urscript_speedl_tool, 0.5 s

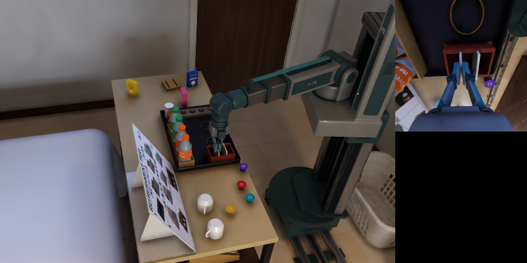R 125 1159 1234, 0 100 0, 97 0 24, 4. Base. Camera 1225, 2 66 75, 100 -4 0

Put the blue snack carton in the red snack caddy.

speedl(in_tool([0.000, 0.000, 0.000, 0.00, 0.00, 0.00]), a=5)
rq_move(210)
set_base([0.000, 0.000, 0.000])
